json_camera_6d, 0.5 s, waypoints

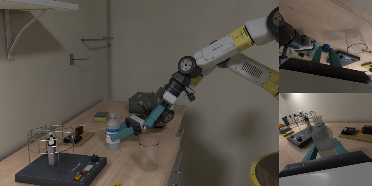R -118 174 1275, -86 34 -38, -45 -18 87, 55. L 39 111 1207, -57 79 20, -5 21 -98, 26. Camera 491, 0 -98 -21
{"right": {"position": [-0.118, 0.174, 1.275], "rotation": [-0.225, -0.924, -0.310, -0.451, -0.183, 0.873], "gripper": 0.055}, "left": {"position": [0.039, 0.111, 1.207], "rotation": [0.816, 0.572, 0.076, -0.053, 0.205, -0.977], "gripper": 0.026}}

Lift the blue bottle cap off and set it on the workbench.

{"right": {"position": [-0.118, 0.174, 1.275], "rotation": [-0.227, -0.923, -0.311, -0.451, -0.183, 0.874], "gripper": 0.050}, "left": {"position": [0.066, 0.204, 1.216], "rotation": [0.814, 0.580, 0.029, -0.109, 0.201, -0.974], "gripper": 0.000}}
